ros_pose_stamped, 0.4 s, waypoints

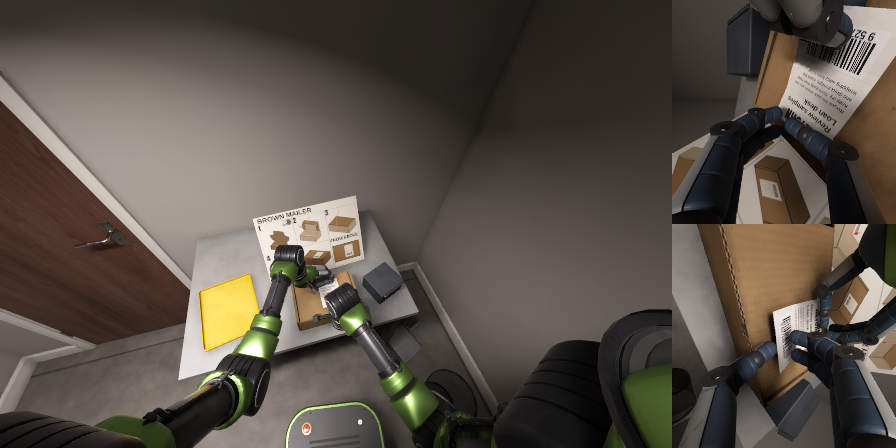R 461 -36 111, 63 11 -77, 76 14 64, 14, tips 0 -17 145, 12 15 147, -12 15 147. L 561 -21 103, 19 -71 -68, -37 59 -72, 2, tips 0 9 145, 12 -10 147, -12 -10 147. Base. Camera 108 -7 941, 66 -6 -75, -10 -100 0
right_pose: {position: {x: 0.4610, y: -0.0358, z: 0.1107}, orientation: {x: 0.604, y: 0.721, z: 0.259, w: 0.219}}
right_gripper: {position: 0.0140}
right_thumb: {thumb_x: 0.0000, thumb_y: -0.0165, thumb_z: 0.1455}
right_index: {index_x: 0.0115, index_y: 0.0145, index_z: 0.1466}
right_middle: {middle_x: -0.0115, middle_y: 0.0147, middle_z: 0.1465}
left_pose: {position: {x: 0.5608, y: -0.0208, z: 0.1031}, orientation: {x: -0.210, y: 0.892, z: -0.401, w: 0.012}}
left_gripper: {position: 0.0019}
left_thumb: {thumb_x: 0.0000, thumb_y: 0.0091, thumb_z: 0.1449}
left_index: {index_x: 0.0115, index_y: -0.0100, index_z: 0.1467}
left_middle: {middle_x: -0.0115, middle_y: -0.0097, middle_z: 0.1468}
base: {forward: 0.0000, left: 0.0000, turn_left: 0.000}

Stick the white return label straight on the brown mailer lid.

right_pose: {position: {x: 0.4610, y: -0.0355, z: 0.1102}, orientation: {x: 0.608, y: 0.725, z: 0.248, w: 0.208}}
right_gripper: {position: 0.0142}
right_thumb: {thumb_x: 0.0000, thumb_y: -0.0164, thumb_z: 0.1455}
right_index: {index_x: 0.0115, index_y: 0.0147, index_z: 0.1466}
right_middle: {middle_x: -0.0115, middle_y: 0.0146, middle_z: 0.1465}
left_pose: {position: {x: 0.5595, y: -0.0205, z: 0.0947}, orientation: {x: -0.212, y: 0.892, z: -0.399, w: 0.008}}
left_gripper: {position: 0.0266}
left_thumb: {thumb_x: 0.0000, thumb_y: 0.0347, thumb_z: 0.1505}
left_index: {index_x: 0.0115, index_y: -0.0103, index_z: 0.1468}
left_middle: {middle_x: -0.0115, middle_y: -0.0096, middle_z: 0.1469}
base: {forward: 0.0000, left: 0.0002, turn_left: 0.000}
